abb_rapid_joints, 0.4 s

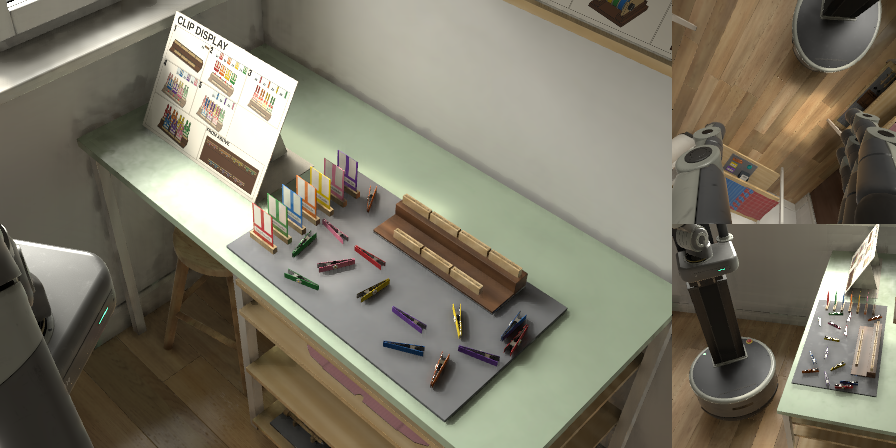R joints 51 23 6 117 -15 47 -145, 389 -338 286, 0 0 -100, 0 100 0, 152, tips 0 -92 176, 30 90 178, 0 90 178, -30 90 178. Torso joints 871. Base. Camera 692 -661 1361, -16 70 -69, 98 22 0
MoveAbsJ [50.8,23.1,5.8,116.8,-15.5,46.8,-145.2], vmax, fine, tool0;
g_MoveTo 152.3;
Set_thumb [0.0,-92.4,176.0];
Set_index [30.3,90.2,178.2];
Set_middle [0.0,90.2,178.2];
Set_ring [-30.3,90.2,178.2];
Set_torso [871.0];
Set_base [0.0,0.0,0.0];

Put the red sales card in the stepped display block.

MoveAbsJ [50.6,23.0,5.7,116.9,-15.6,46.8,-144.9], vmax, fine, tool0;
Set_ring [-30.3,90.1,178.2];
Set_base [81.1,9.1,13.2];
